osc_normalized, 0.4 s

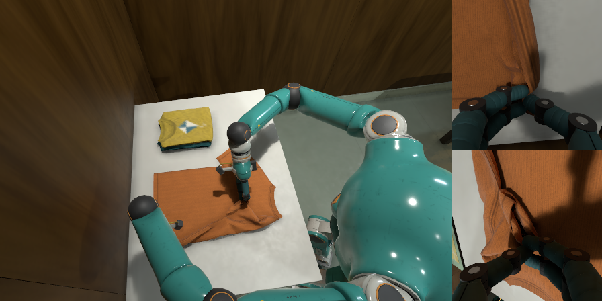R 436 18 819, -27 48 -84, 41 -73 -55, 0, tips 0 -3 142, 12 3 145, -12 3 144. L 631 259 818, -2 16 -99, -50 85 15, 0, tips 0 5 142, 12 -6 144, -12 -7 145. Base. Camera 362 339 1660, 20 -48 -85, -94 -35 -2

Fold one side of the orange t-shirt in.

[0.000, 0.000, 0.000, 0.000, 0.000, 0.000, 1.00, 0.000, 0.000, 0.000, 0.000, 0.000, 0.000, 0.000, 0.000, 0.000, 0.060, -0.075, 0.082, 0.165, 0.020, -0.049, 1.00, 0.000, 0.000, 0.000, 0.000, 0.000, 0.000, 0.000, 0.008, -0.004, 0.000, 0.000, 0.000]
